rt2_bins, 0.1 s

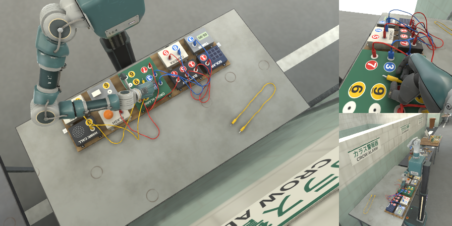R 187 20 35, -49 11 -86, 23 97 0, 11, tips 17 28 107, 17 66 108, 7 44 74, -10 40 66, -21 39 60. Base. Camera 630 -91 1187, -20 12 -97, 50 86 0

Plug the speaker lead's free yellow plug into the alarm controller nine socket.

0 128 128 128 128 128 128 244 128 129 128 128 127 128 128 128 128 128 128 128 128 128 128 128 128 128
